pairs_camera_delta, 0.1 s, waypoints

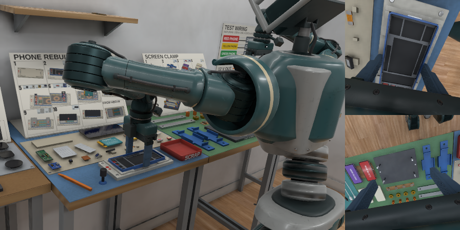R 319 -160 1215, -11 94 31, -73 13 -67, 110. L -108 129 971, -11 94 32, 67 30 -68, 79. Base. Camera 460, 11 -94 -31

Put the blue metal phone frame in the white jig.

R: position x=+0 y=+0 z=+0 | L: position x=-1 y=+9 z=+3 rotation rx=-0.4 ry=-0.2 rz=+0.6 grip=-11 | base forward=+0 left=+0 turn_left=+0.0
